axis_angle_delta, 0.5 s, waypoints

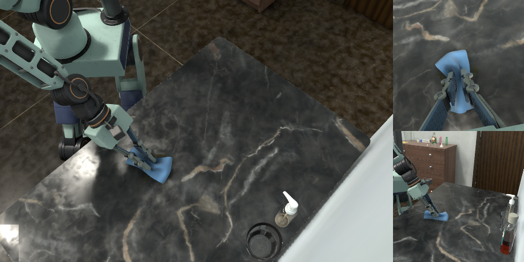R 377 247 28, 26 46 -85, 87 -49 0, 12. Camera 725 428 849, -47 -5 -88, 0 100 -5

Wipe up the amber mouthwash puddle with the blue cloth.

position: 1.6 2.4 -0.4; rotation: -0.93 0.12 -0.34 0.6; gripper: 1.2
